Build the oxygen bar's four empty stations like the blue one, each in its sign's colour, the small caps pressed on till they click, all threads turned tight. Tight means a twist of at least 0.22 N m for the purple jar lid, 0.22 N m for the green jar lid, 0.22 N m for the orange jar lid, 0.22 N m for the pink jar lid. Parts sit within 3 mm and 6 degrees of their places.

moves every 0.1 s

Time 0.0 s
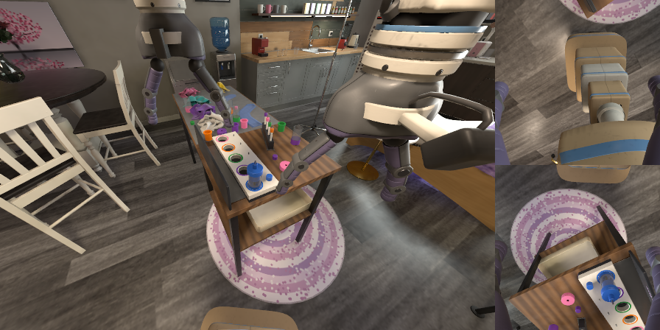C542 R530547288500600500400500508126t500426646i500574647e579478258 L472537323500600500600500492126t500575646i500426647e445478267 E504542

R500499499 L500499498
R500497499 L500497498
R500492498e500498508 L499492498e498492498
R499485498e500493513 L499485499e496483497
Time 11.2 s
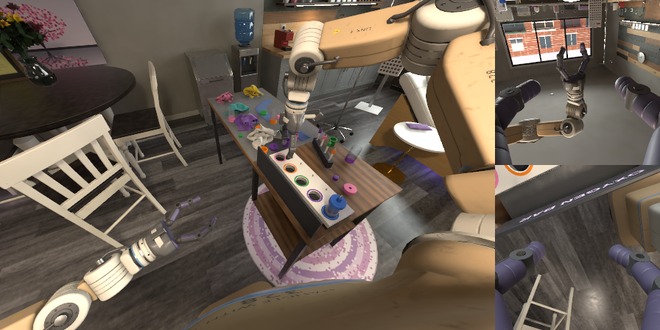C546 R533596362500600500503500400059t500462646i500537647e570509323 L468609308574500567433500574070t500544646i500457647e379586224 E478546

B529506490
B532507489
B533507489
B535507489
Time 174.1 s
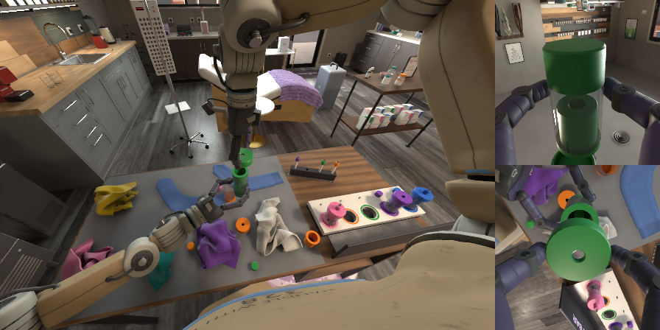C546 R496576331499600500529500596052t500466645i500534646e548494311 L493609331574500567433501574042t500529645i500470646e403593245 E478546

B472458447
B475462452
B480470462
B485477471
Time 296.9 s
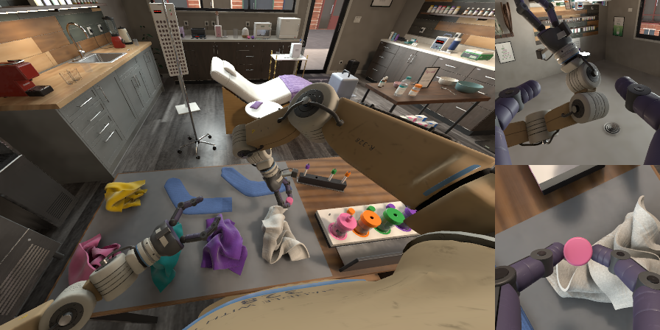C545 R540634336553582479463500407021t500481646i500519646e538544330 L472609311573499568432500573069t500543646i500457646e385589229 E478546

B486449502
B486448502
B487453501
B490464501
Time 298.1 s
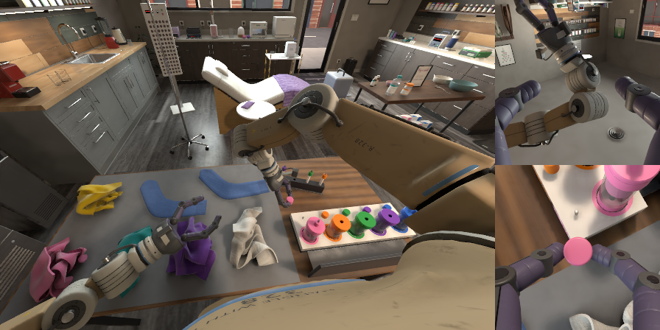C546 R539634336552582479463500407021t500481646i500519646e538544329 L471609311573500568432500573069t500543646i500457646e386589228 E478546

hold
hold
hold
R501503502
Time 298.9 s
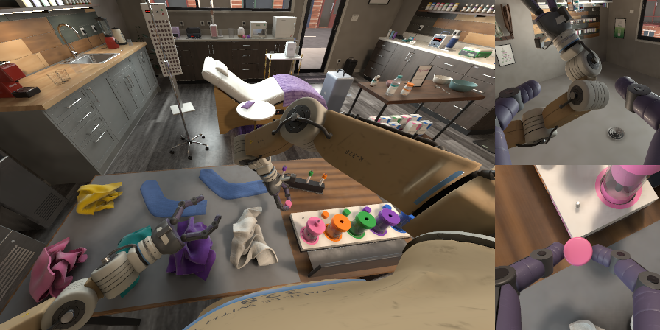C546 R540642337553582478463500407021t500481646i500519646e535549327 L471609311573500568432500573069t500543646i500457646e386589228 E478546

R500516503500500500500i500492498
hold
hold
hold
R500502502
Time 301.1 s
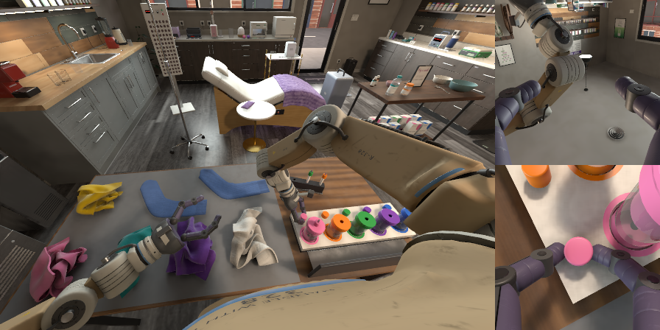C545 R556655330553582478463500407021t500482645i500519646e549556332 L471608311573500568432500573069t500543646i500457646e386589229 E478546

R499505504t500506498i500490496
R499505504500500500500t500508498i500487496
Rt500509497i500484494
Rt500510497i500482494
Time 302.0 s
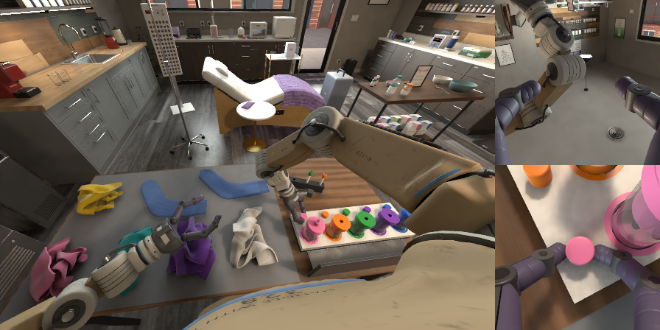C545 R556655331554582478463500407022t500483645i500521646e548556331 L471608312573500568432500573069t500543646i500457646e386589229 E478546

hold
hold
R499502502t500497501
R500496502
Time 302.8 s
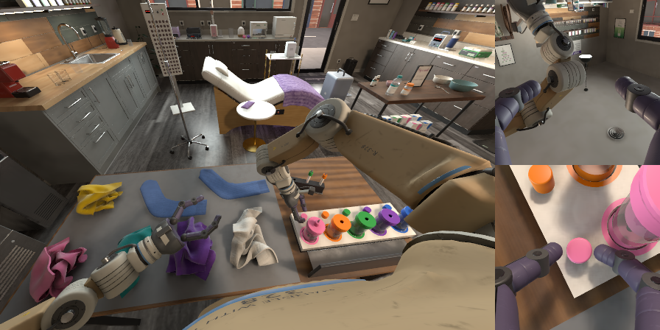C546 R556651331553582479463500407029t500478645i500523646e550552332 L471608311573500568432500573069t500543646i500457646e386589228 E478546

R500500502i500495500
Rt500505500i500495500
Ri500495500
Rt500504500i500495500
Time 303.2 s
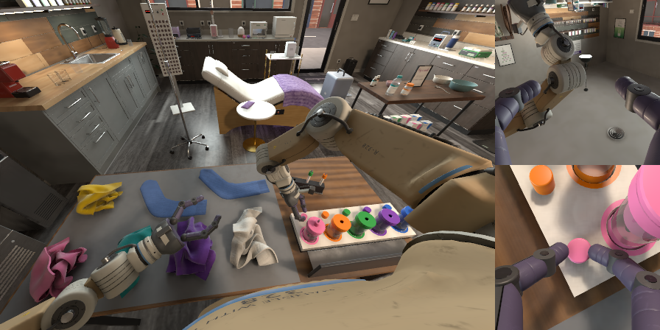C546 R556650331553582479463500407016t500485646i500517647e550552332 L471608311573500568432500573069t500543646i500457646e386589228 E478546

Rt500505500i500495500
Rt500505500i500495500
Ri500500499
Rt500505500i500501499
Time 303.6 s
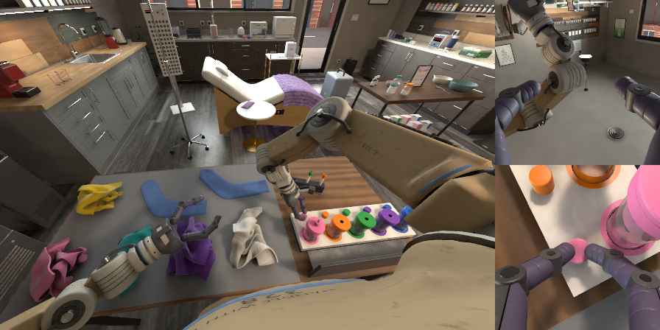C545 R556650331553582479463500407008t500489646i500514647e550552332 L471608311573500568432500573069t500543646i500457646e386589228 E478546

Rt500501500i500497499
Rt500505498i500489497
Rt500510495i500480493
Rt500514492i500475488
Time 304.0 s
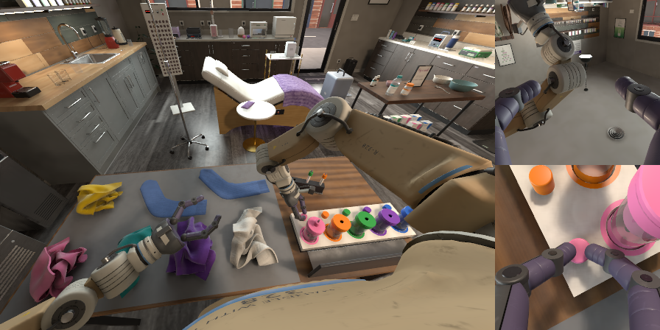C545 R556650331553582479463500407008t500491646i500515647e550552332 L471608311573500568432500573069t500543646i500457646e386589228 E478546

R501504502
R501508502
R500511502
R500514503
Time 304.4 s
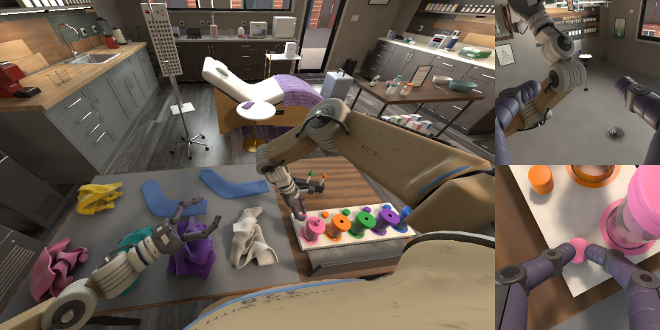C545 R556651331553582478463500407008t500490646i500514647e550553333 L472609312573500568432500573069t500543646i500457646e386589229 E478546

R501516502
R501518502
R501520502
hold
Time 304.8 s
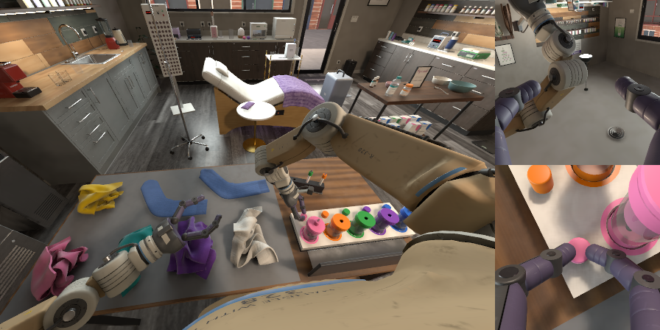C545 R556651332554581478462500407008t500490645i500515646e549554333 L472609312573499568432500573069t500543646i500457646e386589230 E478546

R501503504500500500500 L502501503
hold
hold
R501504502
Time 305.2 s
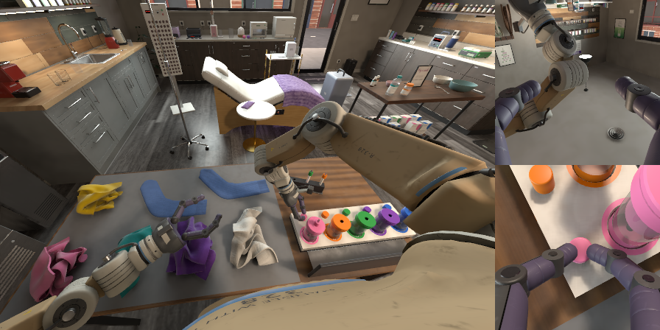C545 R556651331554581477462500407008t500492645i500516647e548554332 L472608312573500568432500573069t500543646i500457646e386589229 E478546

hold
R501500503t500512494i500475489
R501490506500498501500t500506497i500482493
R499478514500494503500t500496500i500495498
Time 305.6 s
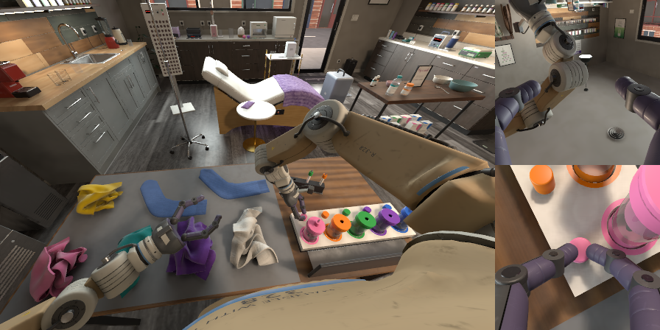C545 R556649331554581478463500407000t500497643i500510645e549552332 L472608311573500568432500573069t500543646i500457646e386589229 E478546

R493470531499487508500t500487503i500507501
R490470545498481511500t500486503i500511502
R488473555498476512500
R487476559499473512500t500493501i500508501
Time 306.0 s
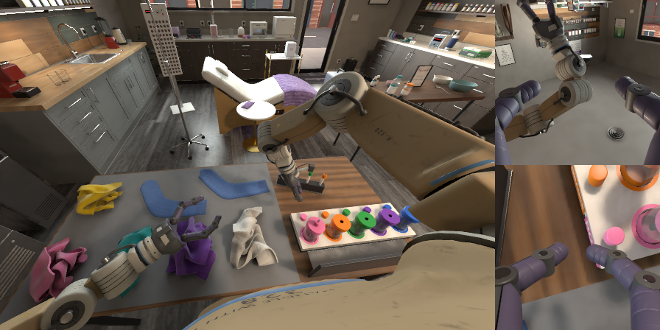C545 R552637348546588489488494401018t500482646i500517646e552539334 L472608311573500568432500573069t500543646i500457646e385589228 E478546

R486479560500471512500e497479498
R486480559501471511500t500496500i500504500e500487499
R488481557502472509500t500498500e498494499 L501502502
R489484550503475506500e496497499
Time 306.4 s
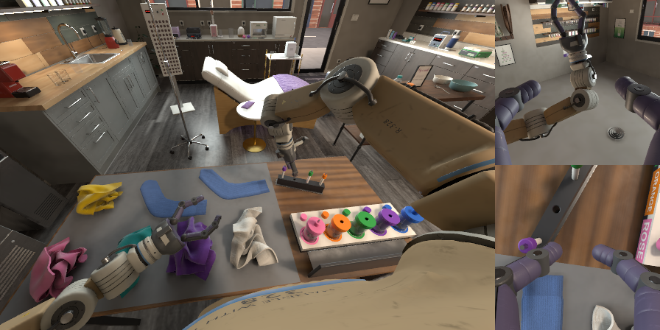C546 R547629369535594504524495403028t500477646i500522647e553535334 L472608311573500568432500573069t500543646i500457646e386589228 E478546

R492489538503481504500e496497499
R495495525502488503500e496497499
R498499514e495497499
Re495497499
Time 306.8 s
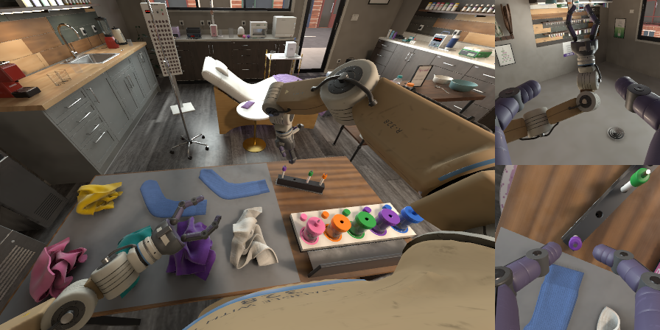C546 R544624382527595515546500411029t500477646i500522646e553536334 L472608311573500568432500573069t500543646i500457646e386589228 E478546

hold
R500503502500500500500
R499506502
R499515503
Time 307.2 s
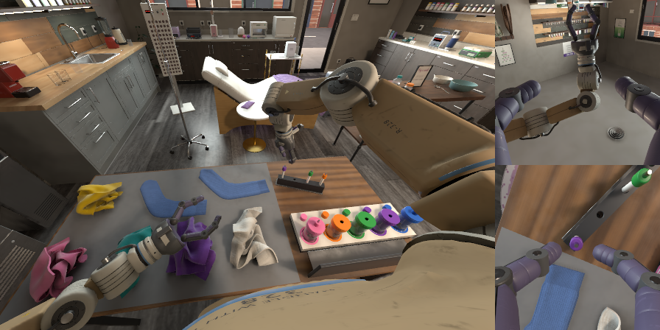C546 R543624383527595515547501412029t500477646i500522646e553537334 L472608311573500568432500573069t500543646i500457646e386589228 E478546

R499524503
R499533503e487522498
R498534503e487528496
R499530503
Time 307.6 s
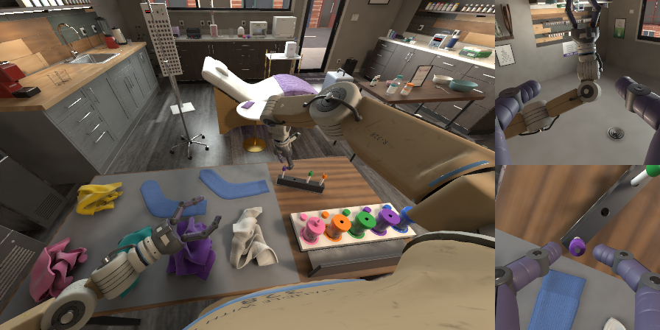C546 R543635383527595515547501411029t500477646i500522646e550547333 L472608311573500568432500573069t500543646i500457646e386589228 E478546

R500522503t500505500i500496500
R500512504
Rt500505500i500496500
Rt500505500i500495500
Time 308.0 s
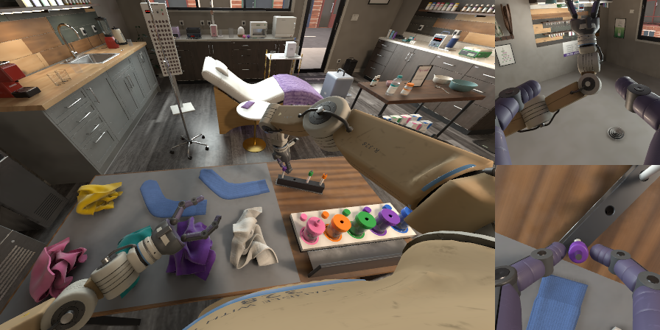C546 R543640383527595515547501411022t500481646i500519646e548552332 L472608311573500568432500573069t500543646i500457646e386589228 E478546

Rt500505500
Rt500505500i500496500
R500503503t500502499i500498499
Rt500506497i500490496
Rt500510495i500483493
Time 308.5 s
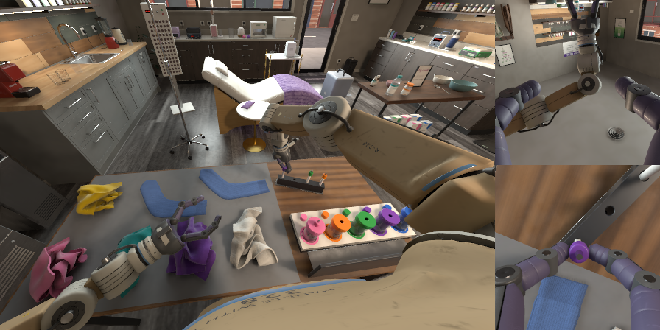C546 R543640383527595515547501412014t500485646i500516646e549551332 L472608311573500568432500573069t500543646i500457646e386589228 E478546

Rt500513495i500481492
Rt500512495
hold
hold
R500490503
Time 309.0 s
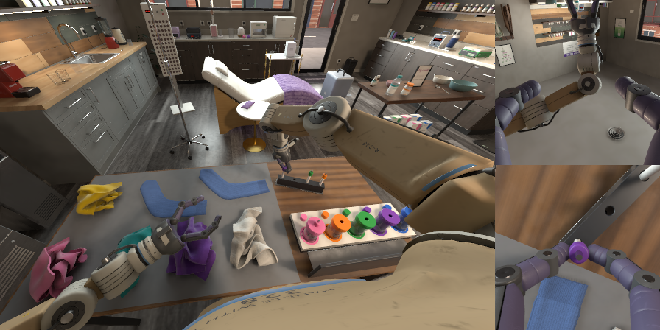C546 R543640383527595515547501412012t500486646i500515646e549551332 L472608311573500568432500573069t500543646i500457646e386589228 E478546

R500476502
R501462498
R503456490
R506457474
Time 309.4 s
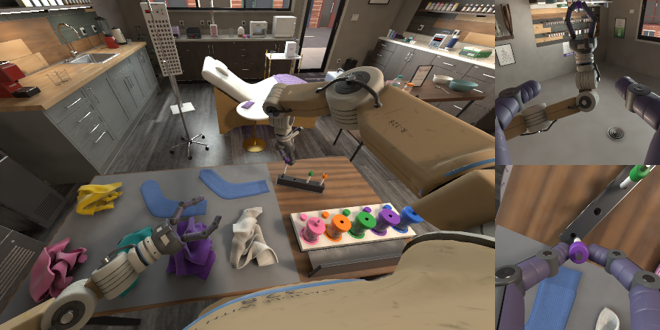C546 R544623379527595516547501412012t500486646i500515646e557539334 L472608311573500568432500573069t500543646i500457646e386589228 E478546

R509464459e532455498
R512469449e528450492
R514474443e518449487
R514476439e512452484
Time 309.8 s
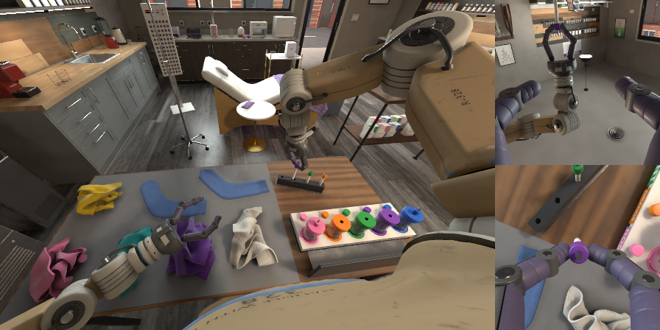C546 R547610357527595517547502412012t500486646i500515646e572520332 L471609311573500568432500573069t500543646i500457646e385589228 E478546

R515477440e506456482
R515479443e503464483
R514480447
R511485460
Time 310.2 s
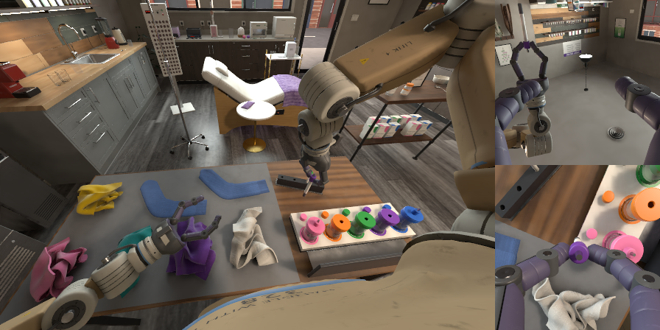C545 R552601334526595517547502412012t500486646i500515646e580507325 L471609311573500568432500573069t500543646i500457646e385589229 E478546

R509490473
R505496487
hold
R501501502
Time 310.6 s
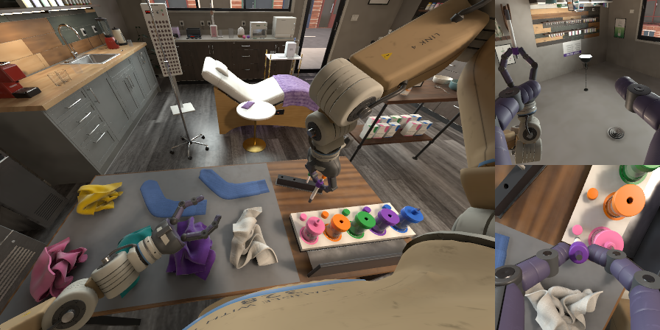C545 R554599328527595515547501412012t500486646i500515646e582504323 L471609311573500568432500573069t500543646i500457646e385589229 E478546

hold
hold
B493496500
B481488500
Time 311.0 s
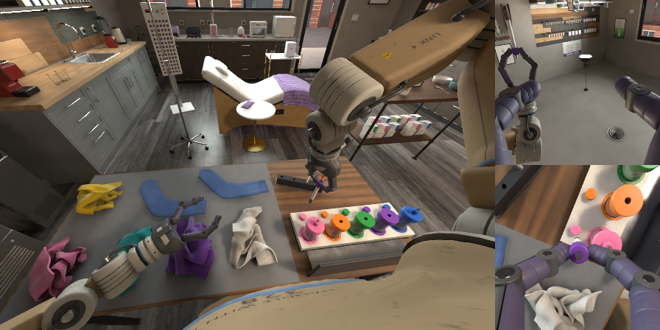C546 R555598327528595515546500411012t500486646i500515646e583504323 L472609311573500568432500573069t500543646i500457646e386589228 E478546

R503502501500500500500 B468481499
B459475499
B457474499
B460476500
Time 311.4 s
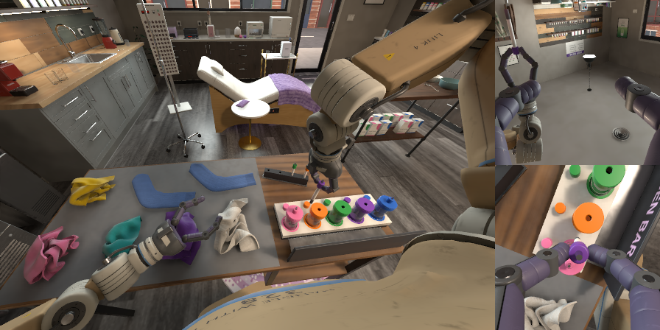C545 R555599327527595515547501411012t500486646i500515646e582504324 L472608311573500568432500573069t500543646i500457646e385589229 E478546

B469481500
B483489500
B494493499
B497487500
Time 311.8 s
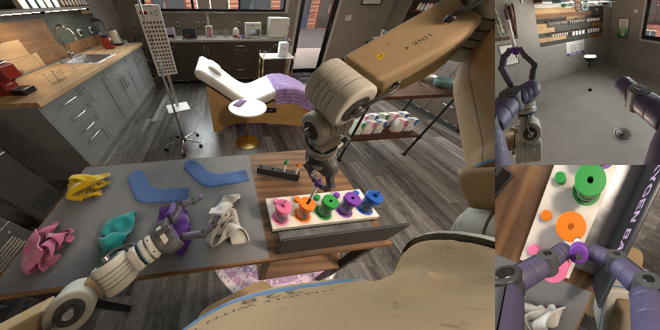C545 R553599329528595515547501412012t500486646i500515646e580504325 L470609312573500568432500573069t500543646i500457646e384589230 E478546

B495474500
B491462500
B489454500
B488449500
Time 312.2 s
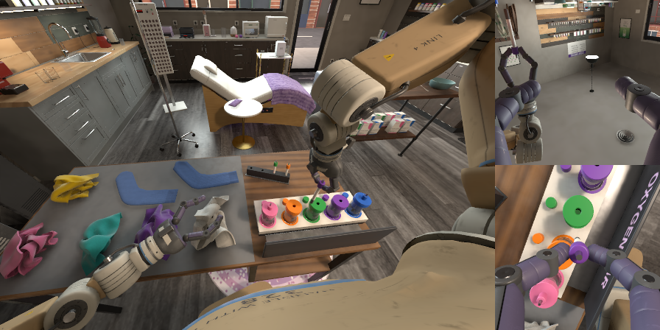C545 R555599328527595515546501411012t500486646i500515646e580505323 L473608311573500568432500573069t500543646i500457646e383590229 E478546

B488448500
B489452500
B490459500
B493470499
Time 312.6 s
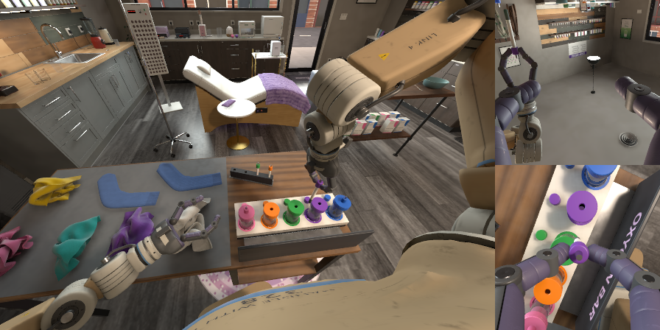C546 R553599328527595515547501411012t500486646i500515646e578504323 L471609311573500568432500573069t500543646i500457646e383589228 E478546

B496482499
hold
hold
hold
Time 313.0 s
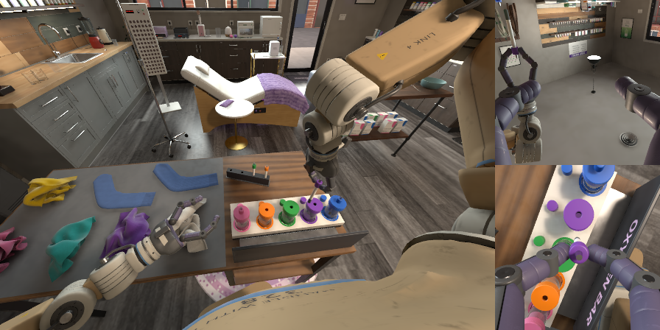C545 R553598328528595515547500412012t500486646i500515646e581504324 L471609311573499568432500573069t500543646i500457646e385589228 E478546

hold
hold
hold
hold
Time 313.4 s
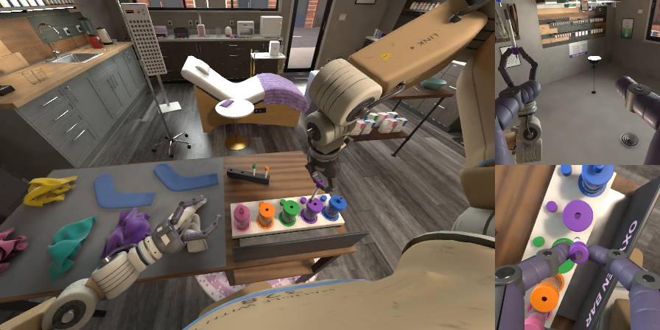C545 R554599328527595515547501411012t500486646i500515646e582504323 L471609311573500568432500573069t500543646i500457646e385589229 E478546

hold
hold
hold
R510508506e491496499
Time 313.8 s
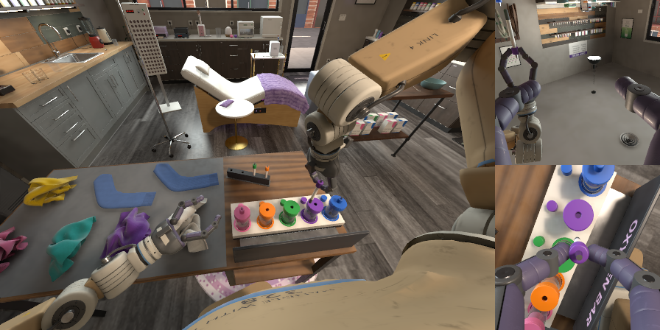C545 R554599328528595515547501412012t500486646i500515646e582504324 L471609311573500568432500573069t500543646i500457646e386589229 E478546

R518516511499500500500e497501501
R523522515
R523523516 L501501502
R515522511
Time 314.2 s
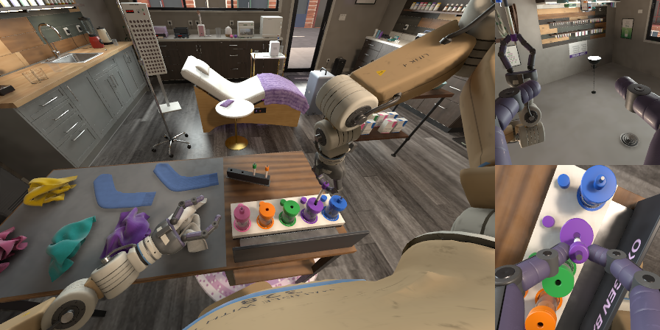C545 R563607332528595514546499411012t500486646i500515646e588510325 L471608311573500568432500573069t500543646i500457646e385589228 E478546

R506521505
R501527503500500500500
R500535502
R501542502
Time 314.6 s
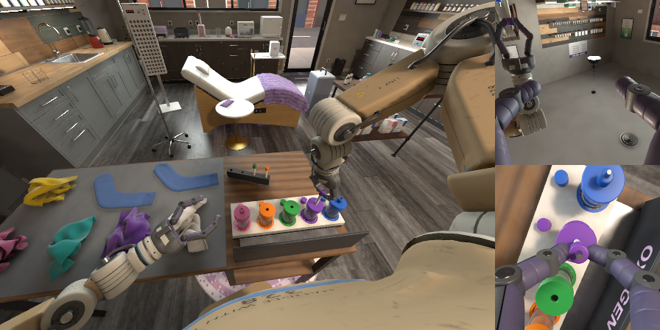C545 R564619333528595514546499411012t500486646i500515646e587517329 L471608311573500568432500573069t500543646i500457646e385589228 E478546

R501543503
R501536503
R500527502
R500516501
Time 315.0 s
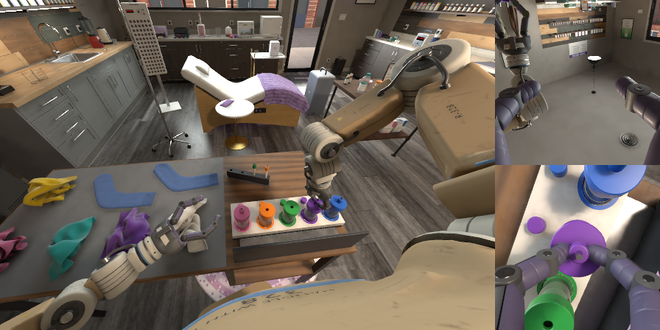C546 R564632333528595514546499411012t500487645i500515646e583528332 L471608311573500568432500573069t500543646i500457646e385589228 E478546

hold
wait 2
Rt500508497i500486495
Rt500503499i500495498
Rt500499500i500501500 L501501502
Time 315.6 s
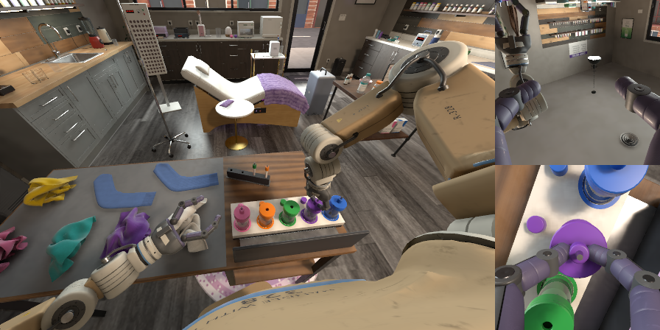C545 R564632333528595514546500411013t500487645i500516646e583529333 L471608311573500568432500573069t500543646i500457646e385589229 E478546

Rt500497500i500503500
Rt500495500i500505500
Rt500491501i500506501
Rt500490501i500507501
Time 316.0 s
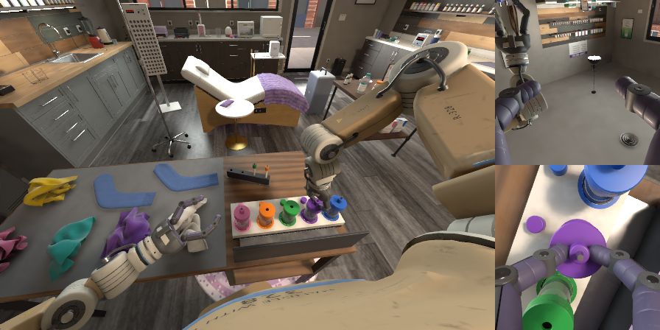C545 R564633333528595514546500411018t500484644i500518645e583529333 L471608311573500568432500573069t500543646i500457646e385589229 E478546

Rt500490502i500508502
R501501503t500491502i500508502
R501492503t500492502i500508502
R500481505t500497501i500502501
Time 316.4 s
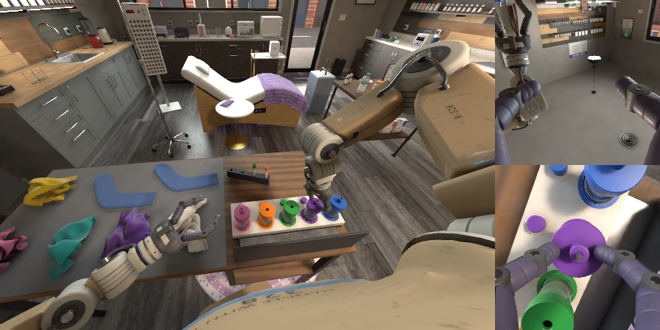C545 R564631333528595514546500411035t500474646i500525647e583528332 L471608311573500568432500573069t500543646i500457646e385589229 E478546

R492474514499498500500t500506499i500492498
R482474525499495500500t500512497i500484496
R471483538500493500500t500503499i500496499
R464494548500491500500t500498501i500504501
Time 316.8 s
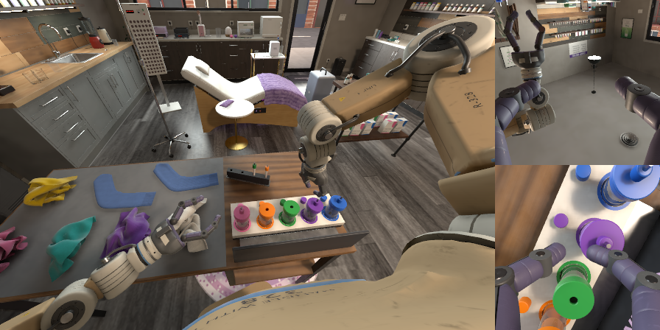C545 R556621342527595516552500414017t500481645i500515645e580521331 L471608311573500568432500573069t500543646i500457646e385589229 E478546

R460502552500490500500
R460505551500490501500t500498501e450502503
R460506552501489501500e450511503
R460507551501489500500e450515500
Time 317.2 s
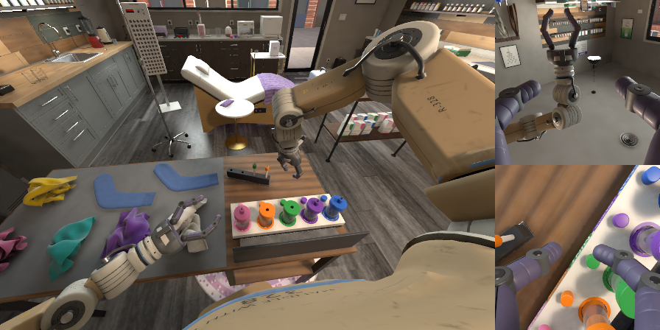C546 R540622362524595519563499423029t500477646i500522646e564525333 L471608311573500568432500573069t500543646i500457646e386589228 E478546

R462507548501490500500e448519497
R466506544501491501500e449522494
R474505535501493501500e458519492
R483505525501495501500e466517491
